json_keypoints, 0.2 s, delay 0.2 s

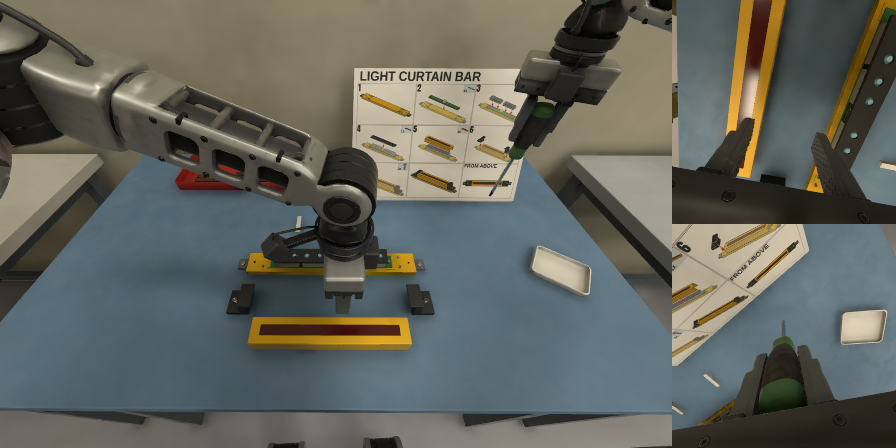R 526 -361 226, 0 0 -100, -48 -88 0, 29. L 315 -22 91, 1 0 -100, 100 -4 1, 60. Base. Head -2 49. Camera 118 -3 468, 66 -3 -75, -4 -100 0
{"right": {"points": [526.4, -361.8, 346.2, 537.7, -340.1, 226.2, 514.1, -382.8, 226.2]}, "left": {"points": [314.5, -21.3, 211.1, 355.2, -23.3, 91.4, 275.5, -19.8, 90.9]}, "base": [0.0, 0.0, 0.000], "head": [-0.042, 0.850]}

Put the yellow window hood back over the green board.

{"right": {"points": [526.4, -361.6, 347.4, 535.5, -344.0, 227.5, 516.5, -378.4, 227.4]}, "left": {"points": [266.7, -29.6, 211.4, 306.8, -31.7, 91.4, 227.0, -28.1, 91.3]}}
